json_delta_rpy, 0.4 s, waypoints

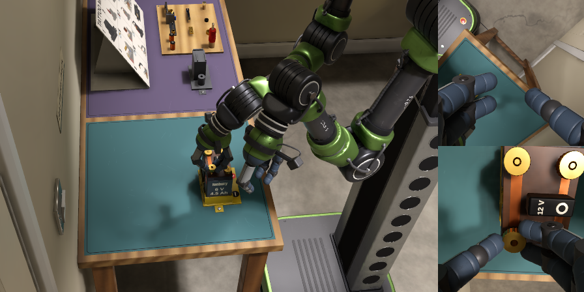R 485 79 139, 0 0 -100, -99 -15 0, 13, tips 0 -15 145, 12 15 146, -12 15 146. L 440 349 413, 0 0 -100, 77 64 0, 25, tips 0 21 145, 12 -21 147, -12 -20 147. Base. Camera 677 1080 1365, -14 -65 -75, -99 14 6

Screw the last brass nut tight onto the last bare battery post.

{"right": {"position": {"x": -0.3, "y": -0.5, "z": -9.5}, "rotation": {"roll": -0.1, "pitch": 0.0, "yaw": -11.5}, "grip": 0.00, "thumb": {"thumb_x": 0.0, "thumb_y": 6.3, "thumb_z": -2.2}, "index": {"index_x": 0.0, "index_y": -6.4, "index_z": -2.1}, "middle": {"middle_x": 0.0, "middle_y": -5.6, "middle_z": -1.8}}, "left": {"position": {"x": 0.1, "y": 0.1, "z": 0.0}, "thumb": {"thumb_x": 0.0, "thumb_y": -0.5, "thumb_z": 0.3}, "index": {"index_x": 0.0, "index_y": 0.7, "index_z": -0.1}, "middle": {"middle_x": 0.0, "middle_y": 0.1, "middle_z": 0.1}}, "base": {"forward": 0.1, "left": 0.0, "turn_left": 0.0}}
